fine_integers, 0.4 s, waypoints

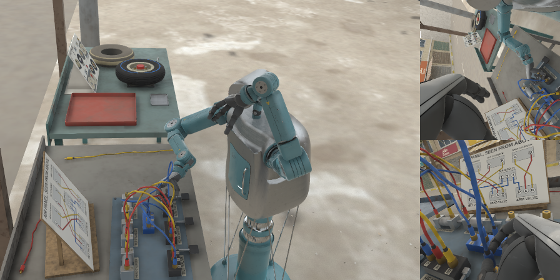R 477 37 915, 13 81 -57, 99 -17 -1, 3, tips 17 34 106, 19 58 108, 7 46 62. L 388 277 1392, 58 5 -81, 0 100 6, 96, tips 15 12 123, 21 -106 124, 4 -106 125. Base. Camera 1031 1592 2153, -37 -79 -49, -92 39 7
47747,3724,91510,-18058,-15073,-9269,278,1702,3401,10604,1944,5806,10769,667,4551,6175,38762,27661,139223,278,25179,786,9600,1520,1200,12309,2118,-10572,12422,409,-10627,12528,0,0,0

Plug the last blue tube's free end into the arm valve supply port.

47738,3667,90752,-18218,-15174,-9084,0,1736,4088,10307,2026,5105,10365,665,4554,6165,38760,27648,139202,279,25179,786,9600,1520,1200,12309,2118,-10572,12422,408,-10627,12528,-2,26,-1
